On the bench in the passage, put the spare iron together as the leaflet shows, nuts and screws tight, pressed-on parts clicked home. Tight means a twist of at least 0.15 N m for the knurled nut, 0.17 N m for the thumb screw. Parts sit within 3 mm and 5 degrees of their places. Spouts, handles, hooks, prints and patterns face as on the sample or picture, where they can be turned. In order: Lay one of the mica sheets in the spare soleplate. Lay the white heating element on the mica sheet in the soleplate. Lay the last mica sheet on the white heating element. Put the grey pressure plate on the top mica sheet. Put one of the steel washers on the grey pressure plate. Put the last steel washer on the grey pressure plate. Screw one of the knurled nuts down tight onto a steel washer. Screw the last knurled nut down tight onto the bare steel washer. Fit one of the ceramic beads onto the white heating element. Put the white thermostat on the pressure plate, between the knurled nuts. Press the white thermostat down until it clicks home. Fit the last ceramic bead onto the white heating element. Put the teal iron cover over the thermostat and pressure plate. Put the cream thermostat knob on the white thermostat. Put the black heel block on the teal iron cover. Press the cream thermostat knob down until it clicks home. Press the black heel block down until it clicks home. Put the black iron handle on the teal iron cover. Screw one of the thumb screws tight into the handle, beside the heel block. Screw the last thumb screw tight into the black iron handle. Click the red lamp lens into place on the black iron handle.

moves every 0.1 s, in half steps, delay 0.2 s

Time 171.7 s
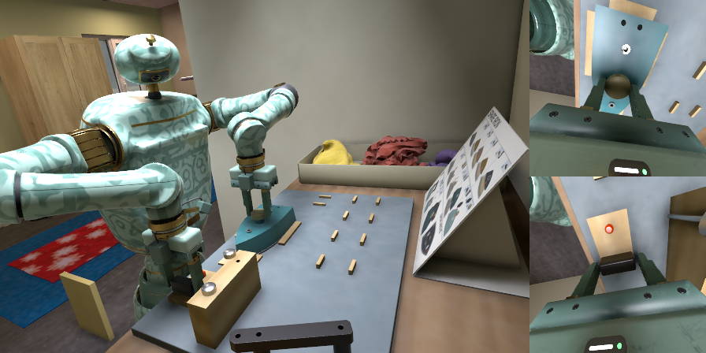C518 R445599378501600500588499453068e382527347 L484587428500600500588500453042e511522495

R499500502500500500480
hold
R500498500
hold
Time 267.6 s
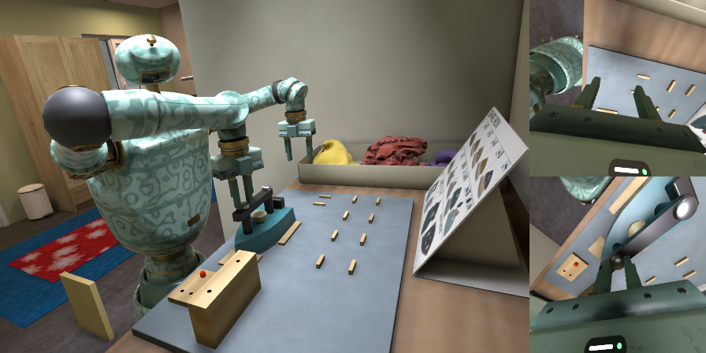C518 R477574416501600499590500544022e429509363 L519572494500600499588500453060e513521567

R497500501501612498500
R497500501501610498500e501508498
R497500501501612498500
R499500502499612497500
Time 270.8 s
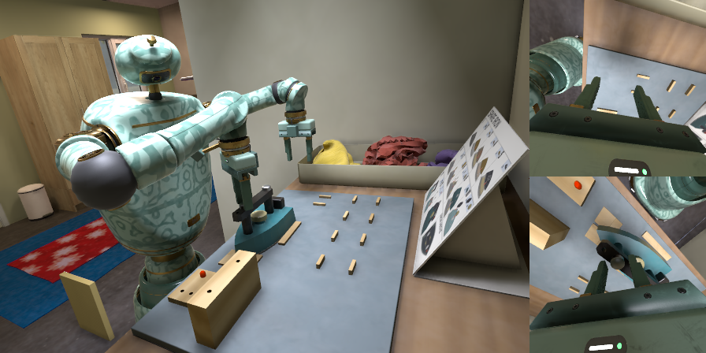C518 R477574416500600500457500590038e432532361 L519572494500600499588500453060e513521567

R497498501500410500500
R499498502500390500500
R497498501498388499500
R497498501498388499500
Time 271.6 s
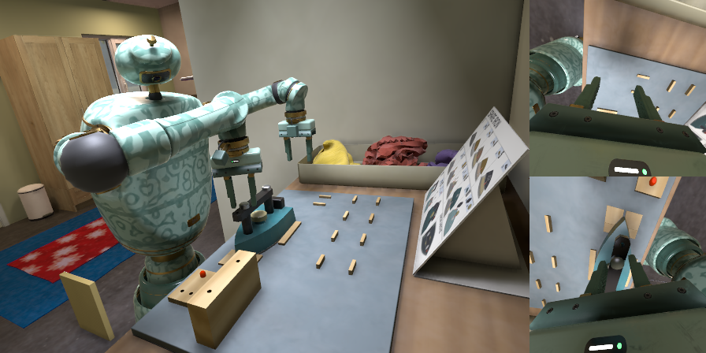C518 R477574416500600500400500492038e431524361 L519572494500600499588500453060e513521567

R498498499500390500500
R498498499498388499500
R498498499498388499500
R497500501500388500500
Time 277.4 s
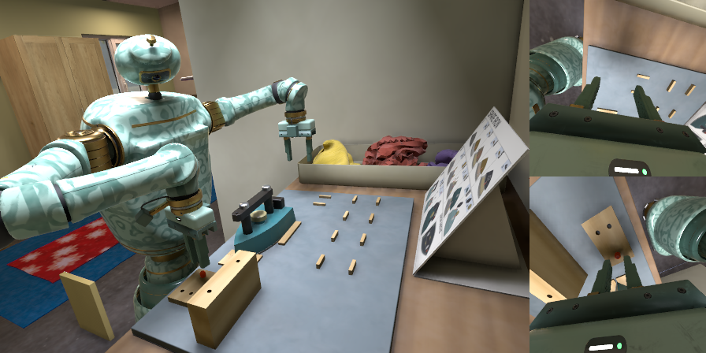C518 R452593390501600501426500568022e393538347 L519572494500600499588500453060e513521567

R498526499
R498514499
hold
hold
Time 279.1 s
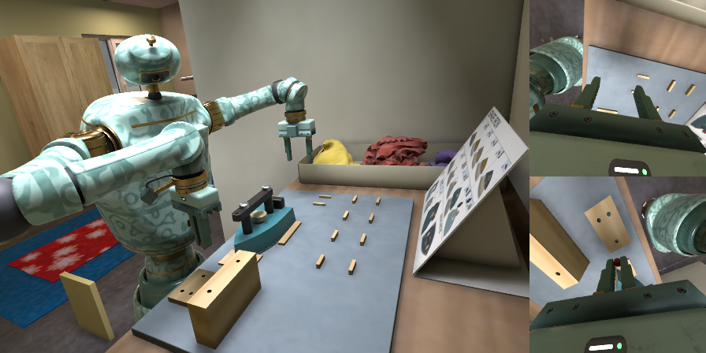C518 R457582394500600500427500568011e399535348 L519572494500600500588500453060e513521567

R560450558
R557470554
R540498538
R519518518
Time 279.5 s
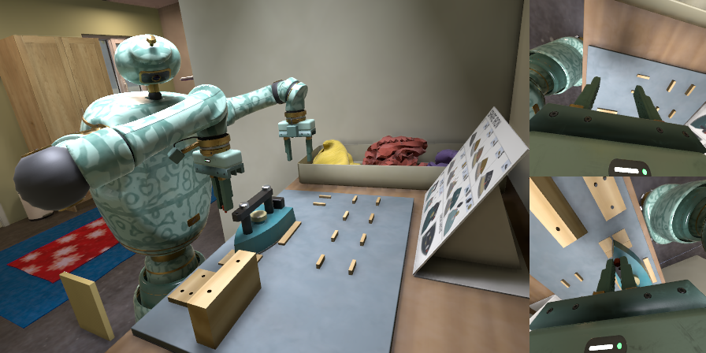C518 R468569404500600500427499568011e419527354 L519572494500600500588500453060e513521567

R505518504
hold
hold
hold
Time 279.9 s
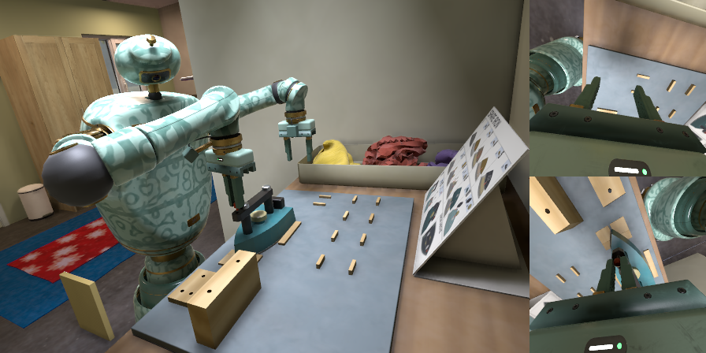C518 R474571410500600500427500568011e426528357 L519572494500600499588500453060e513521567

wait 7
R497500501
R495504502
R496508501
R497510501
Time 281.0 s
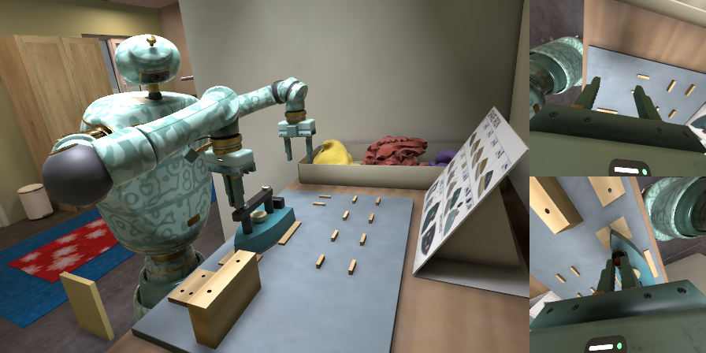C518 R474571410500600500427500568011e426528357 L519572494500600499588500453060e513521567

R499512502
R499512502
R498508499
hold
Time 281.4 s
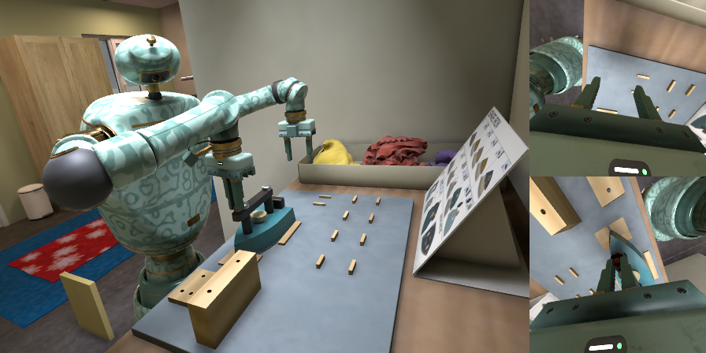C518 R474573410500600500427500568011e425530357 L519572494500600499588500453060e513521567

hold
hold
hold
R498498499500500500510
R498498499500500500508
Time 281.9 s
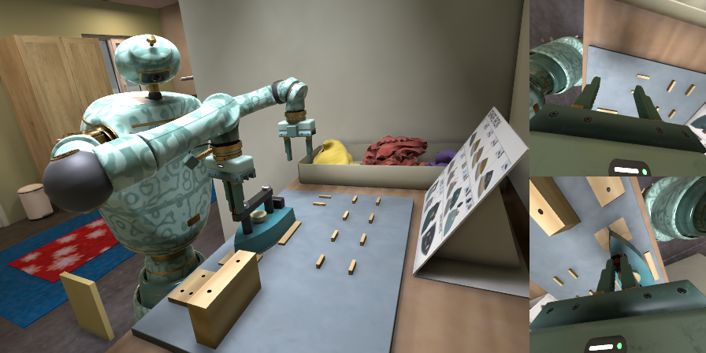C518 R473575410500600501427500568011e425531357 L519572494500600499588500453060e513521567

hold
R499500502
R499492502
R500478500
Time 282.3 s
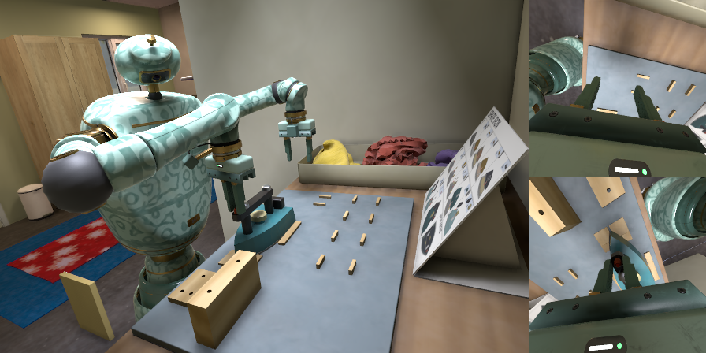C518 R473574410500600501427500568019e425531357 L519572494500600499588500453060e513521567

R500476500
R498488499
hold
hold
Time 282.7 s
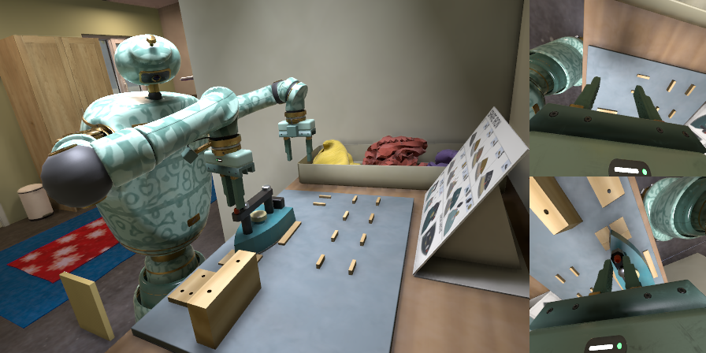C518 R473571410500600501427500568019e425529357 L519572494500600499588500453060e513521567

R499498502500500500481
hold
hold
hold
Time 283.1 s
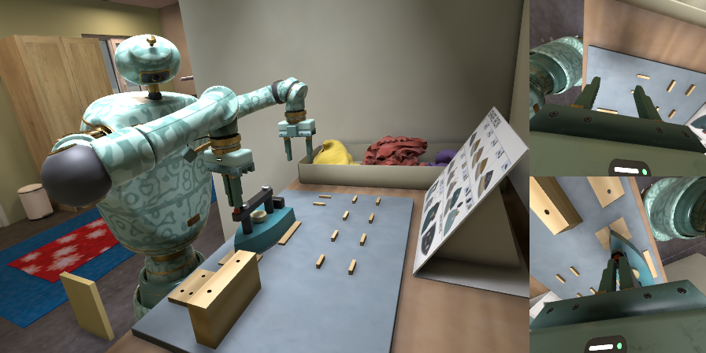C518 R473571410500600501427500568000e425528357 L519572494500600499588500453060e513521567

R500502500
R500508500
R498514499
R498518499e498502499
R498522499
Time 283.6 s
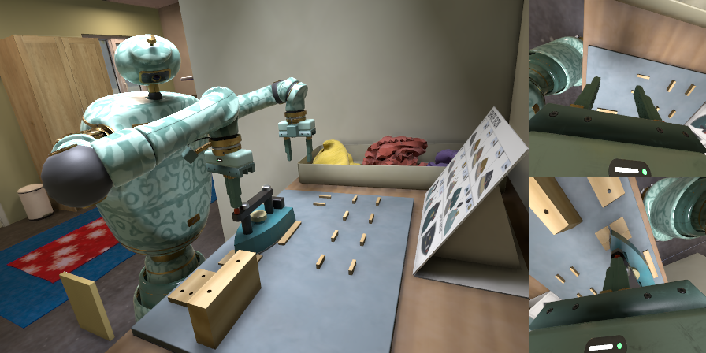C518 R474572410500600501427499568000e425529357 L519572494500600499588500453060e513521567

R498530499
R498538499
hold
hold
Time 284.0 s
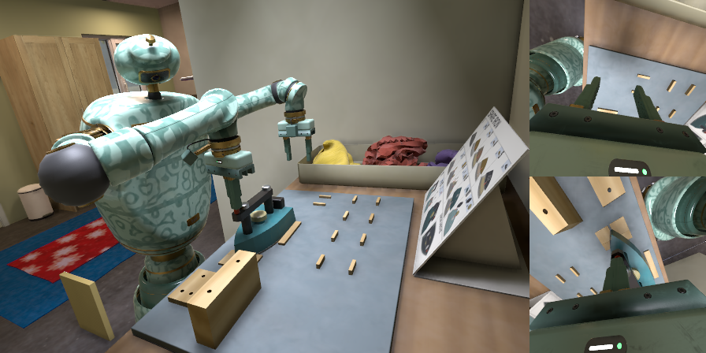C518 R474572410501600500427501568000e425528357 L519572495500600499588499453060e513521567

hold
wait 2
R498518499
R496496499
R491470488
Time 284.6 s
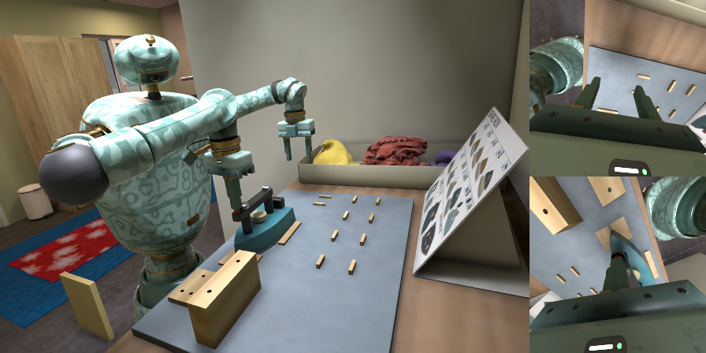C518 R474572410501600500427501568000e425528357 L519572495500600499588499453060e513521567

R484444473
R468440446
R456454422500500500540
R451470410500500500540
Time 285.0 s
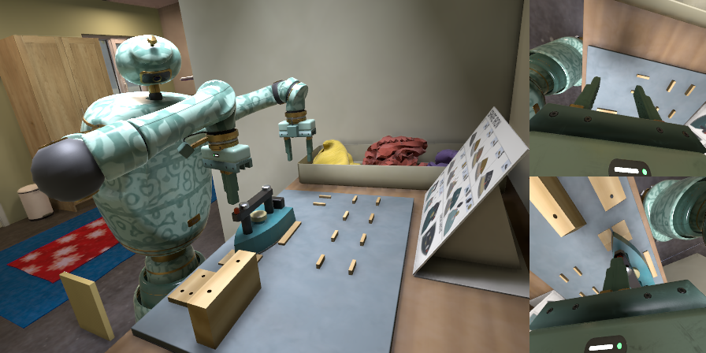C518 R472566407500600501427500568000e422524356 L519572494500600499588500453060e513521567

R454482415500500500540
R464496436498500499529
R476506460
R488506479499500502500
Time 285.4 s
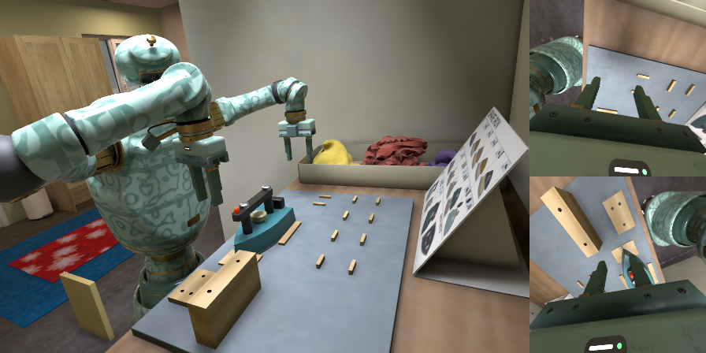C518 R462559389501600501427500568040e404521350 L519572494500600499588500453060e513521567

hold
hold
hold
hold
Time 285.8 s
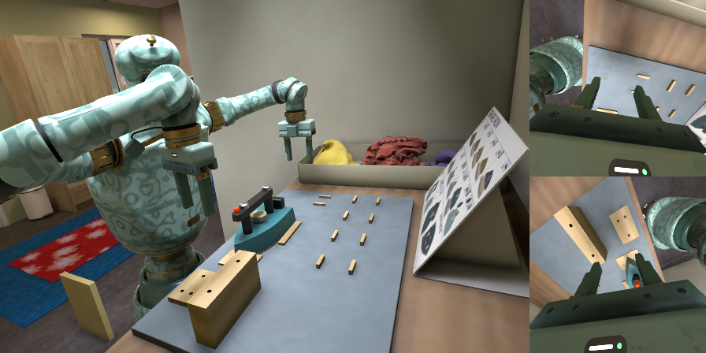C518 R459560383500600501427500568060e398522348 L519572494500600499588500453060e513521567

hold
hold
hold
hold
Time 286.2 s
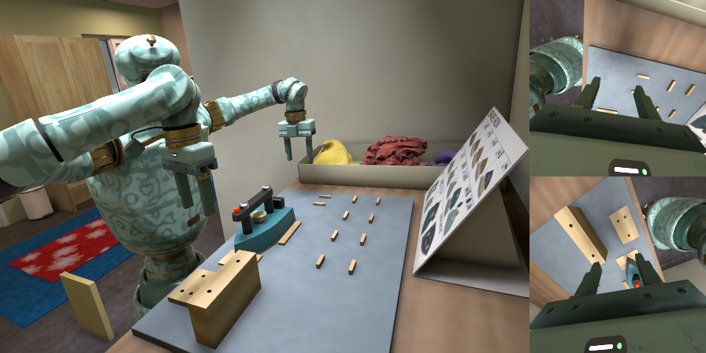C518 R459560383500600501427500568060e398522348 L519572494500600499588500453060e513521567

hold
hold
hold
hold
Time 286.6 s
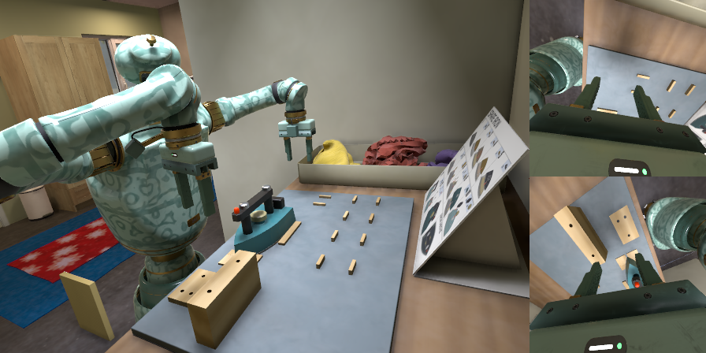C518 R459560383500600501427500568060e398522348 L519572494500600499588500453060e513521567

done
